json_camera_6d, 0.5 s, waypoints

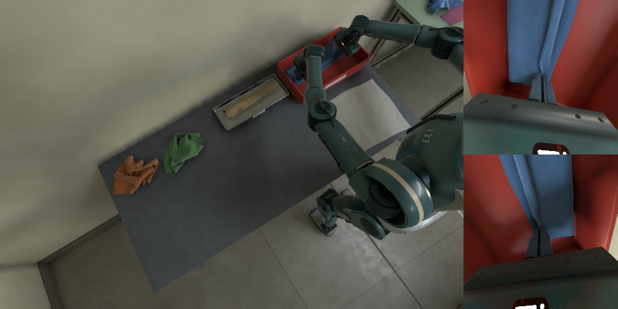R 488 -462 1263, -1 16 99, -52 -85 13, 2. L 309 -351 1245, 0 15 99, 51 85 -13, 2. Base. Camera 1133, -9 -30 -95
{"right": {"position": [0.488, -0.462, 1.263], "rotation": [-0.855, 0.510, -0.091, -0.518, -0.845, 0.129], "gripper": 0.002}, "left": {"position": [0.309, -0.351, 1.245], "rotation": [0.859, -0.505, 0.078, 0.511, 0.850, -0.125], "gripper": 0.002}, "base": [0.000, 0.000, 0.000]}

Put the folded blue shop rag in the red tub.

{"right": {"position": [0.491, -0.460, 1.263], "rotation": [-0.855, 0.512, -0.088, -0.519, -0.843, 0.140], "gripper": 0.014}, "left": {"position": [0.311, -0.349, 1.245], "rotation": [0.860, -0.504, 0.082, 0.511, 0.848, -0.140], "gripper": 0.014}, "base": [0.000, 0.000, 0.000]}
